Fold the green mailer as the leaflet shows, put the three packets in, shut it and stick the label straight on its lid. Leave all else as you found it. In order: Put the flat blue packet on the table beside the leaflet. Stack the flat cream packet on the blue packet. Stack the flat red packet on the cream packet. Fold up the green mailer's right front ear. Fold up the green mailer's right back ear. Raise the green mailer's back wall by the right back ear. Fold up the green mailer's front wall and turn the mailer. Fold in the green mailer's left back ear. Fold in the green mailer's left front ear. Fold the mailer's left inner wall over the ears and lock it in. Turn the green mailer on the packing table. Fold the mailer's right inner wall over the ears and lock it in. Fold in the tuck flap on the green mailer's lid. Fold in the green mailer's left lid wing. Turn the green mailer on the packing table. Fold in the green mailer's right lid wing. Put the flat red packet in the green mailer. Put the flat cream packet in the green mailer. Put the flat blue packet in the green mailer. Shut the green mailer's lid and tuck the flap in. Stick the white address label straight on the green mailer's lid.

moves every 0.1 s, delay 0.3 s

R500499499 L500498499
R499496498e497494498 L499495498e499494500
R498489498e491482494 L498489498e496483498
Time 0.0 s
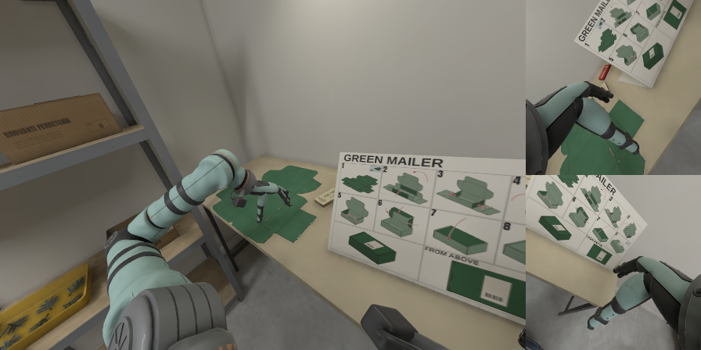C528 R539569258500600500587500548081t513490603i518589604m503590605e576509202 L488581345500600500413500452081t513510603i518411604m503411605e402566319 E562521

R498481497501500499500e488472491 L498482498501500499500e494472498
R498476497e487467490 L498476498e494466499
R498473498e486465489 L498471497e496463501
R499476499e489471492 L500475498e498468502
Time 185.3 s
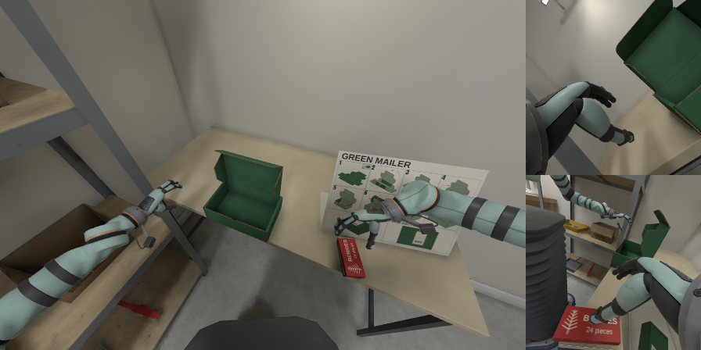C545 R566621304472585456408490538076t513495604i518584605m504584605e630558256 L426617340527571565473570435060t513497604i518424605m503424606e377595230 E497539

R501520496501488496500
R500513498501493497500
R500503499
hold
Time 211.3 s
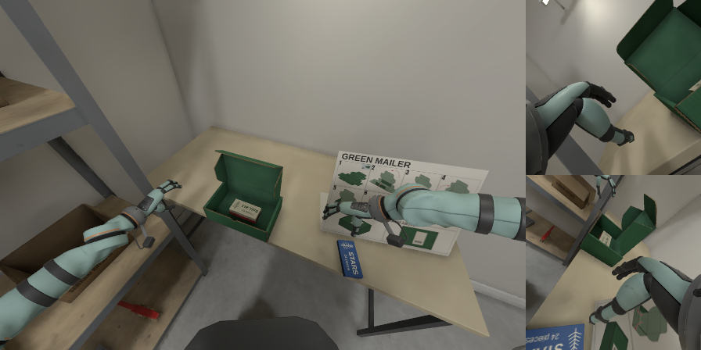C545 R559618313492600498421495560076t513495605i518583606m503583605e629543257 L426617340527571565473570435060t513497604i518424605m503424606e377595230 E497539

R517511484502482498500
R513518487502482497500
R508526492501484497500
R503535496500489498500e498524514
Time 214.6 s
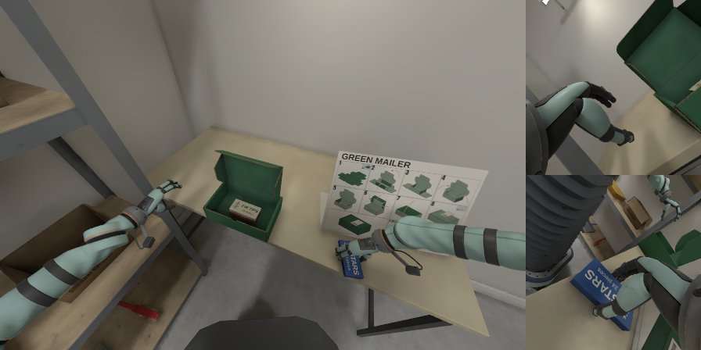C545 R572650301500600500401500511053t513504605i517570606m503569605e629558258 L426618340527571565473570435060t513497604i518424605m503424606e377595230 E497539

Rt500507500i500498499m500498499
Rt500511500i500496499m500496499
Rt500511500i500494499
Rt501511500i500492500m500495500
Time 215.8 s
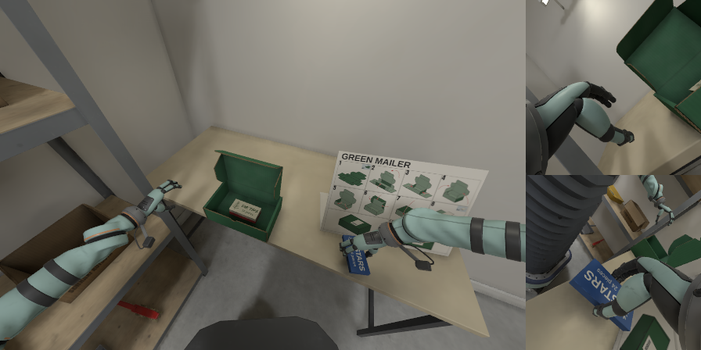C545 R572637301500600501401500512050t513505605i518567606m503568605e630551255 L426617340527571565473570435060t513497604i518424605m503424606e377595230 E497539

R459484510500502500500e491505526
R460494509500505500500
R469498507500510500500
R478499504500515500500
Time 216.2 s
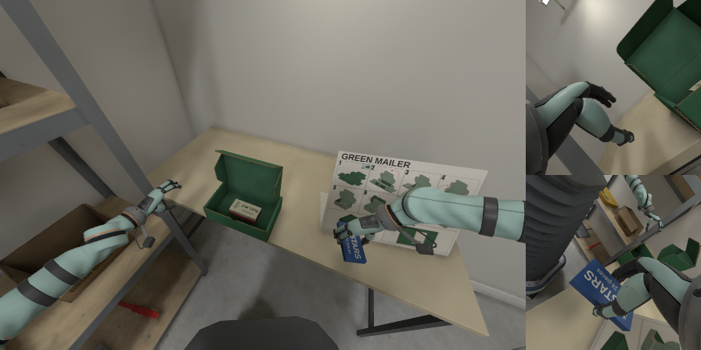C545 R561622304500600500401500512050t513505605i518567606m503568605e630544256 L426618340527571565473570435060t513497604i518424605m503424606e377595231 E497539

R481499502500518501500
R482498502500518501500
R482499503500518500500
R483500504500519500500
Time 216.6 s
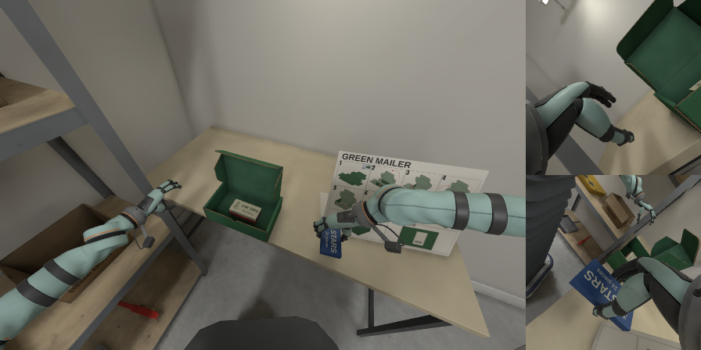C545 R548621307501600500404501529050t513505605i518567606m503568605e626547265 L426618340527571565473570435060t513497604i518424605m503424606e377595230 E497539

R483499504501519500500
R482499503501518500500
R482499503500519501500
R482499504500519501500
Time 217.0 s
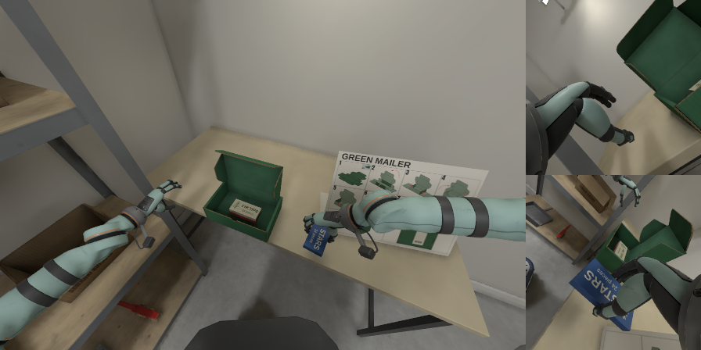C545 R540622309501600499416501555050t513505605i518567606m503568605e624551270 L426618340527571565473570435060t513497604i518424605m503424606e377595230 E497539

R483499504501518500500
R483499504501518500500
R482499504500518500500
R482499505500518500500
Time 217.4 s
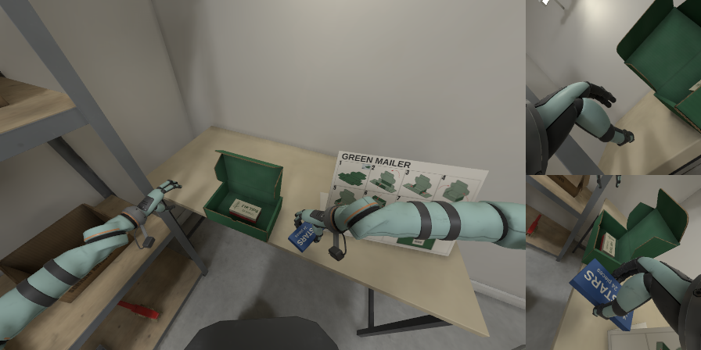C545 R532622311500600500435500576050t513505605i518567606m503568605e619560277 L426617340527571565473570435060t513497604i518424605m503424606e377595230 E497539

R483499505500518500500
R484499505500518500500
R484499505501518500500
R483499505501518500500
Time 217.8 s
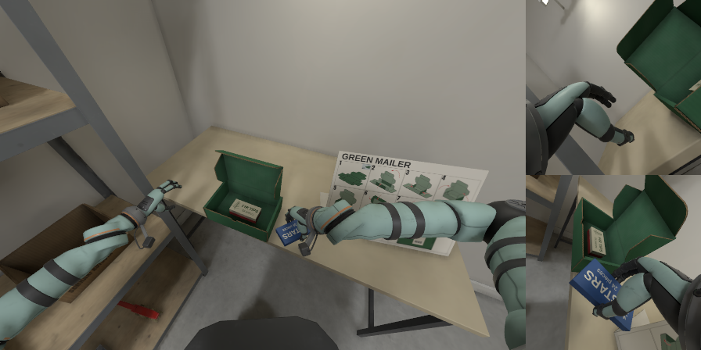C545 R524622314500600500458500591050t513505605i518567606m503568605e609569285 L426618340527571565473570435060t513497604i518424605m503424606e377595230 E497539

R483499506500519500500
R484499506500518500500
R484499506501518500500
R484498507501518500500e467500514
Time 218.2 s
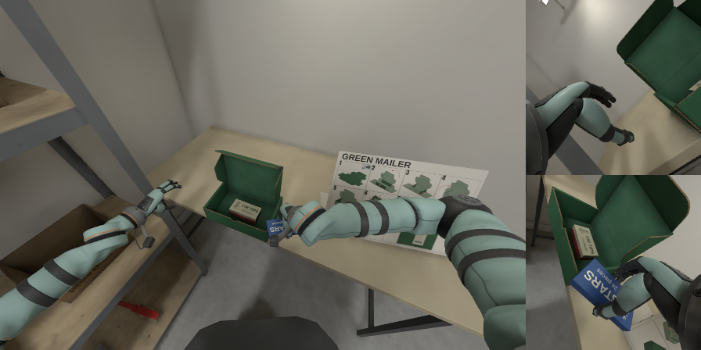C545 R516622316500600500486500599050t513505605i518567606m503568605e597575293 L426618340527571565473570435060t513497604i518424605m503424606e377595230 E497539

R484498507500518500500
R484498507500518500500
R482498508500518500500
R478498510501516500500
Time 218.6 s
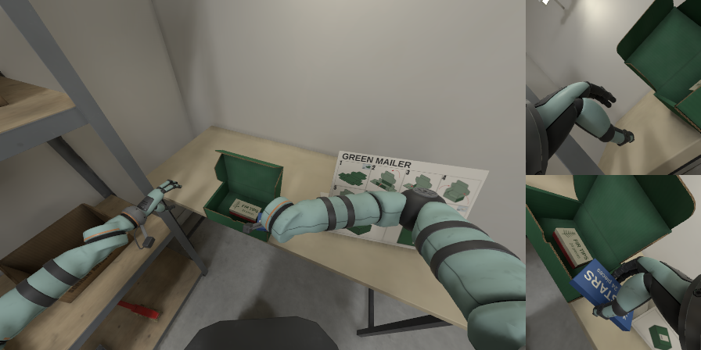C545 R509622320500600500514500599050t513505605i518567606m503568605e582577299 L426617340527571565473570435060t513497604i518424605m503424606e377595230 E497539

R468498514501509500500
R460499519500503501500
R462502527
R470507533
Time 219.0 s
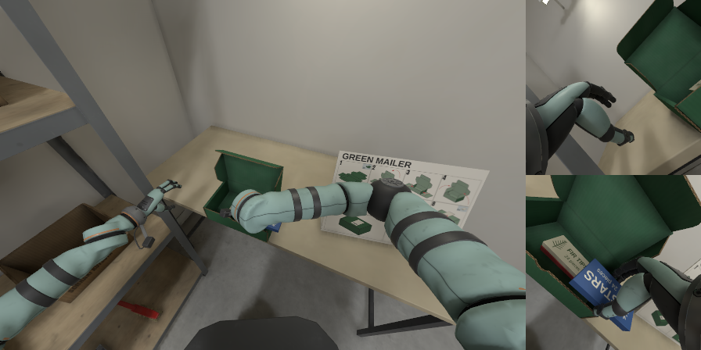C545 R499622324501600500538500593050t513505605i518567606m503568605e567574303 L426617339527571565473570435060t513497604i518424605m503424606e377595230 E497539

R484516537
R496523536
R502527523
R503527510
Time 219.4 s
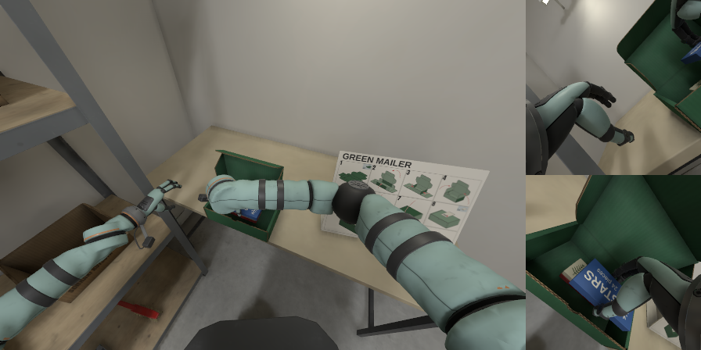C545 R484625337501600499540501592050t513505605i518567606m503568605e549576303 L426617339527571565473570435060t513497604i518424605m503424606e378595230 E497539

R502521502
R501515499
R501507499
hold
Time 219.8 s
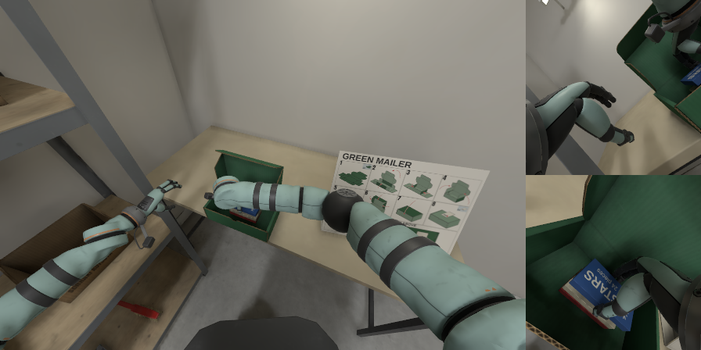C545 R483637346500600499539501592050t513505605i518567606m503568605e544580300 L426617339527571565473570435060t513497604i518424605m503424606e377595230 E497539

hold
hold
hold
hold
R502498498
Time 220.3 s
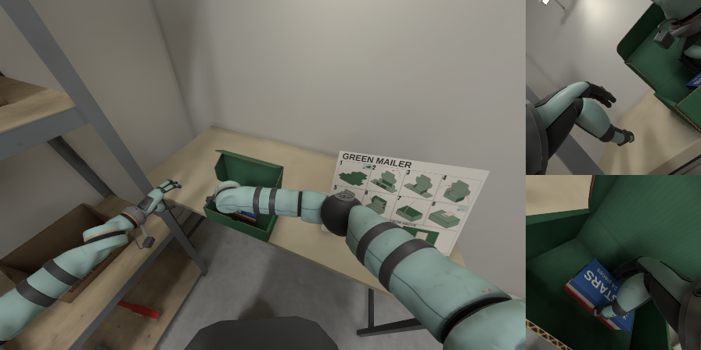C545 R483641346500600500539500592050t513505605i518567606m503568605e544582299 L426617339527571565473570435060t513497604i518424605m503424606e377595230 E497539

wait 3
Rt500506500i499496500m501498500
Rt500499500i500499500m500499500
Ri500501500m500501500
Rt500498500i500502500m500502500
Rt500499500i500503500m500503500
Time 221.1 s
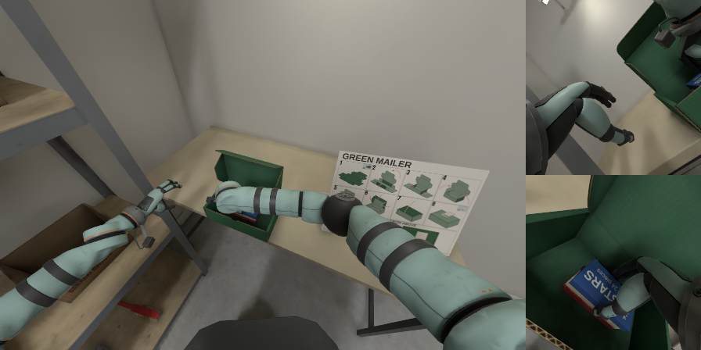C545 R484640346500600500539500592051t513504605i518568606m504568606e544582299 L426617339527571565473570435060t513497604i518424605m503424606e377595230 E497539

Rt500498500i500503500m500503500
Rt500492500i500512500m500512500
Rt500491500i500513500m500513500
Rt500494500
Rt500499499
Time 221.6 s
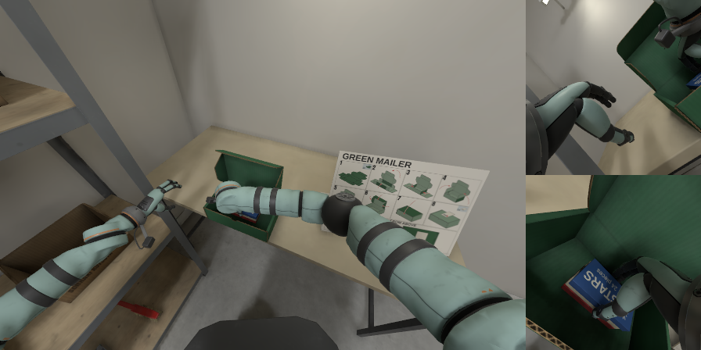C545 R484640346500600500539500592056t513502605i518570606m503571606e544582299 L426617339527571565473570435060t513497604i518424605m503424606e377595230 E497539

Rt500501500
hold
R501487498
R502466495
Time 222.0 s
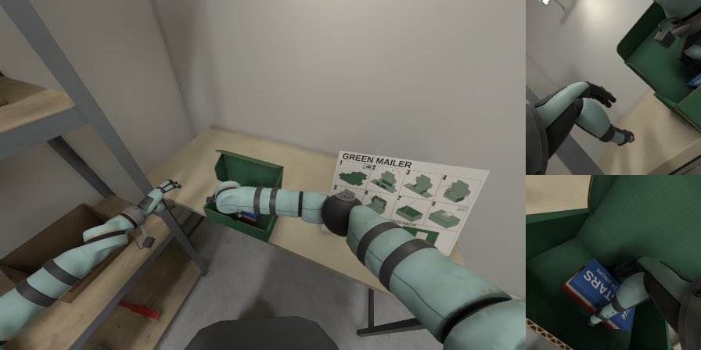C545 R484640346500600500539500592077t513494605i518583606m503583606e544582299 L426617339527571565473570435060t513497604i518424605m503424606e377595230 E497539

R502458484e509485508
R502464468e510489506
R511475460e516495504
R526485462
